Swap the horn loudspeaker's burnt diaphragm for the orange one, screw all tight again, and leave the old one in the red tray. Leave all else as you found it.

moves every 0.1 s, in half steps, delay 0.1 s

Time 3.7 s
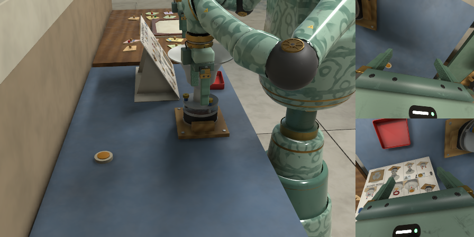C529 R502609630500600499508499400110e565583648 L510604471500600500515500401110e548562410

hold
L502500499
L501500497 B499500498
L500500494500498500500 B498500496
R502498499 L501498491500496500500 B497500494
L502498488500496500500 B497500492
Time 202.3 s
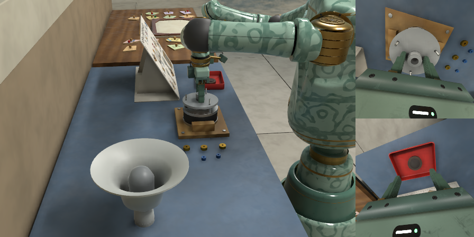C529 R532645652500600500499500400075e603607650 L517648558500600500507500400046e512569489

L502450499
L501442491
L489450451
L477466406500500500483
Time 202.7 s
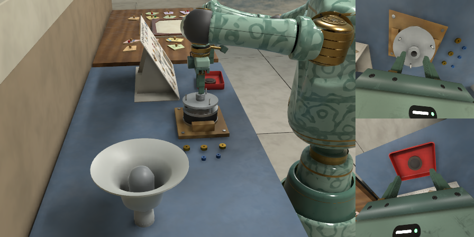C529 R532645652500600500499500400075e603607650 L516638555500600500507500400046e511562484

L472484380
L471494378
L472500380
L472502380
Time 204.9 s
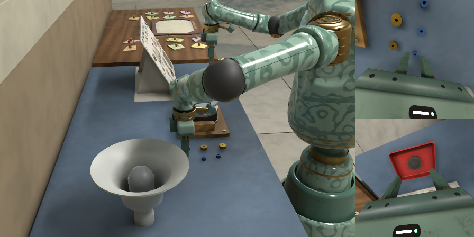C529 R532645652500600500499500400075e603607650 L502669497500600500506500400029e521580436

L500526500
L500516500
hold
hold
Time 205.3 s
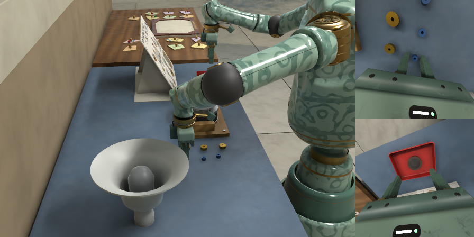C529 R532645652500600500499500400075e603607650 L501674497501600500506500400029e521582437

L502500499500500500471
hold
hold
hold
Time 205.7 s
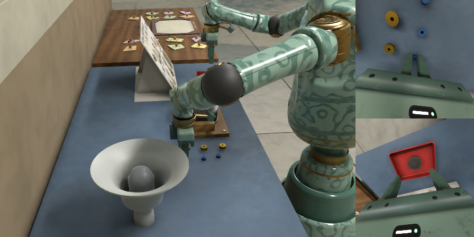C529 R532645652500600500499500400075e603607650 L501674497500600500506500400014e521582437

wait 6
L500484500
L500464500
L500444500
L503430501
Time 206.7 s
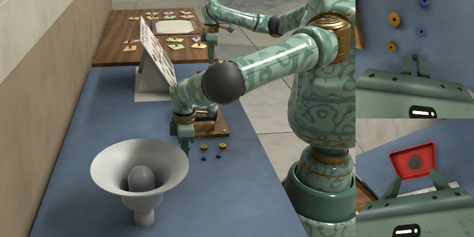C529 R532645652500600500499500400075e603607650 L501667497500600500506500400014e521579435

L502410506
L503392512
L503384529500502500500
L503390551
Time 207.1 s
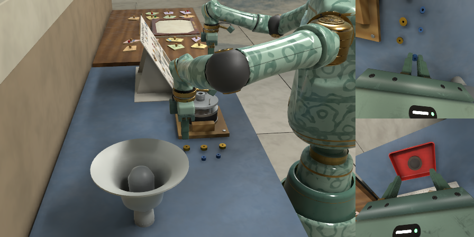C529 R532645652500600500499500400075e603607650 L502646500500600501506501400014e522570433

L504420580
L505454605
L506480623e457474614
L506492629
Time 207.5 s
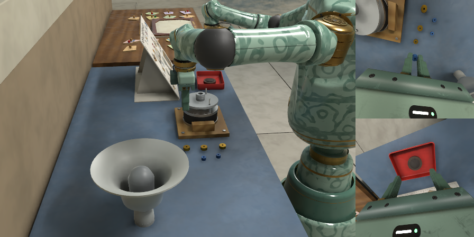C529 R532645652500600500499500400075e603607650 L502635520500600499506499400014e515563450

L506498629
L506502629
L505510625
L506520612502500499500
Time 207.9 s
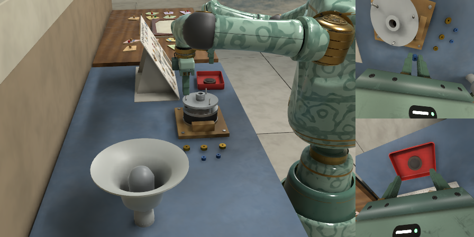C529 R532645652500600500499500400075e603607650 L503636546500600499506499400014e511562476

L504530576
L501532540
L499522513
hold
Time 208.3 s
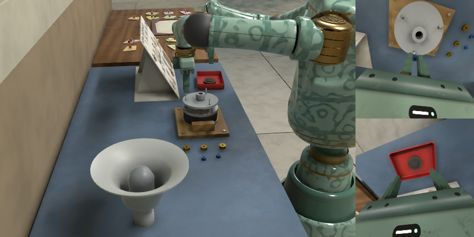C529 R532645652500600500499500400075e603607650 L504641557501600500506500400014e511567487

hold
hold
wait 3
L499506498
L499512498
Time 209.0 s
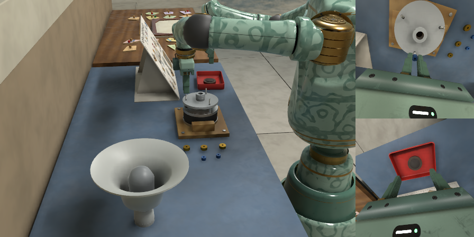C529 R532645652500600500499500400075e603607650 L504642557500600500506500400014e511567487

L499516498
L502514499
L502510499
hold
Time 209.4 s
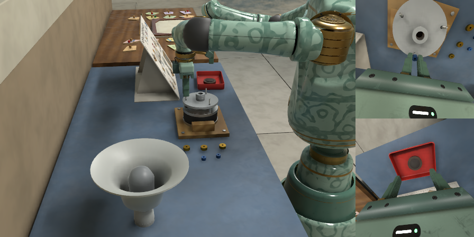C529 R532645652500600500499500400075e603607650 L504645557500600500506500400014e511569487

hold
hold
L502508499
L502518499
L500522500
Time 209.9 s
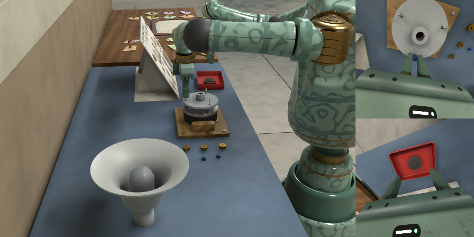C529 R532645652500600500499500400075e603607650 L504647557500600500506500400014e511570487

L500520500
L502512499
hold
hold
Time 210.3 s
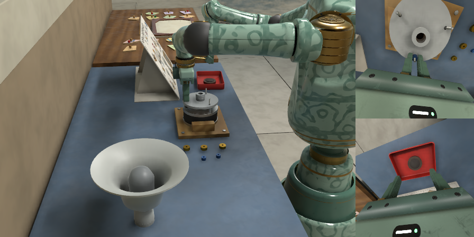C529 R532645652500600500499500400075e603607650 L504649557500600500506500400014e511572488

L500502500500500500514
hold
hold
hold
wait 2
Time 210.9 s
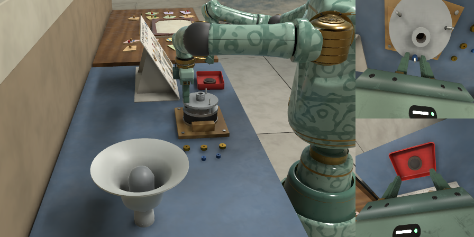C529 R532645652500600500499500400075e603607650 L504650557500600500506500400028e511572488

L502496499
L502482499
L500462500
L500444500
L504438490
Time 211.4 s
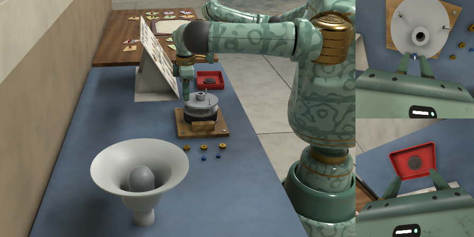C529 R532645652500600500499500400075e603607650 L504645557500600500506500400028e511568487

L514450438
L525470385
L531488361500500500500
L531496363
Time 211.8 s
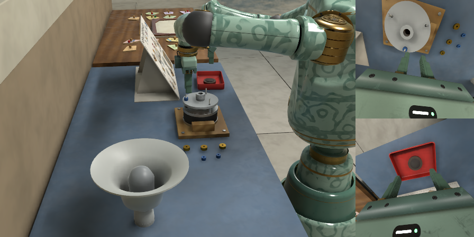C529 R532645652500600500499500400075e603607650 L507636542500600501506501400028e511562467

L532502369
L531504372
L528520377
L526542388
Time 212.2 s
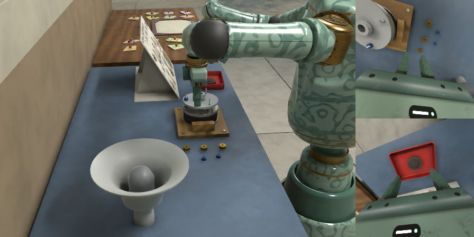C529 R532645652500600500499500400075e603607650 L513636515500600501506501400028e518563441

L520578415
L514606443
L507612469
L503600486498500501500
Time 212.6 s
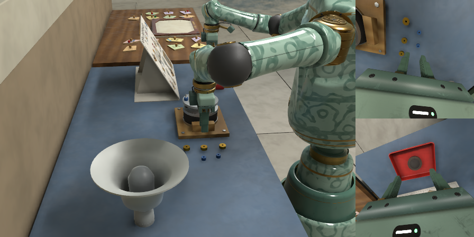C529 R532645652500600500499500400075e603607650 L517653499501600501506501400028e523573431

L501572493
L501544497
L500520500
hold
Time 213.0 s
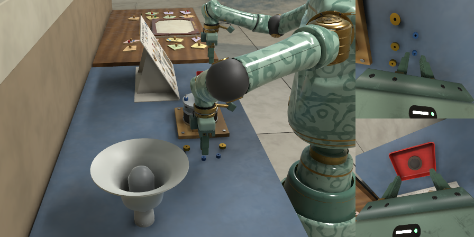C529 R532645652500600500499500400075e603607650 L517667498501600500506500400028e523579433

hold
hold
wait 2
L499510498
L499522498
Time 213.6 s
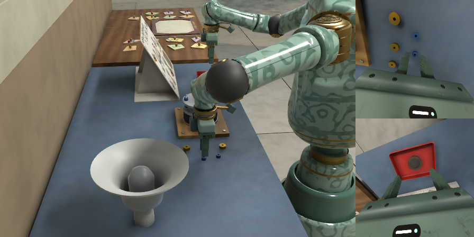C529 R532645652500600500499500400075e603607650 L517668498500600500506500400028e523579433

L499528498
L500526500
L500516500
hold
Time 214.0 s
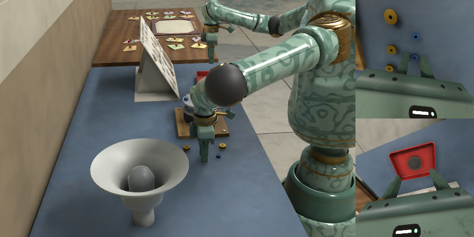C529 R532645652500600500499500400075e603607650 L516673498500600500506500400028e522582435

hold
L502500499500500500472
hold
hold
